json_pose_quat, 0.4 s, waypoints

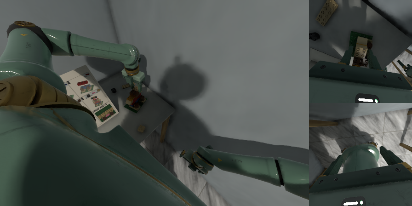R 322 -70 635, 0 0 -100, 0 -100 0, 110. L 396 401 869, 0 0 -100, 19 -98 0, 43. Base. Head 40 54. Camera 142 47 1313, 44 37 -81, 64 -77 0
{"right": {"position": [0.322, -0.070, 0.635], "rotation": [0.001, -1.000, 0.000, 0.002], "gripper": 0.110}, "left": {"position": [0.396, 0.401, 0.869], "rotation": [0.000, 0.996, 0.094, 0.002], "gripper": 0.043}, "base": [0.000, 0.000, 0.000], "head": [0.699, 0.951]}

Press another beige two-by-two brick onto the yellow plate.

{"right": {"rotation": [0.001, -1.000, 0.000, 0.001]}, "left": {"position": [0.392, 0.358, 0.909], "rotation": [0.003, 0.996, 0.091, -0.002]}, "base": [0.000, 0.000, -0.001], "head": [0.698, 0.951]}
